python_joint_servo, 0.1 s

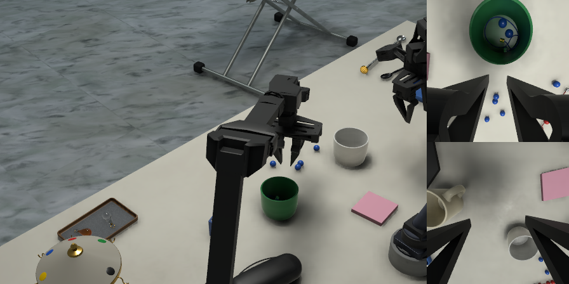R joints 61 -12 114 2 79 58, 193 -217 171, -4 1 -100, -4 100 1, 66. L joints 57 24 79 1 74 -3, 316 66 109, 1 -6 -100, 87 50 -2, 22. Camera -512 868 1047, 64 -47 -61, -62 -79 -5
right.servo_j([1.056, -0.218, 1.987, 0.042, 1.383, 1.010])
right.gripper.move(0.066)
left.servo_j([0.996, 0.415, 1.377, 0.023, 1.298, -0.058])
left.gripper.move(0.022)

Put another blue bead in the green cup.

left.servo_j([0.999, 0.519, 1.245, 0.023, 1.302, -0.043])
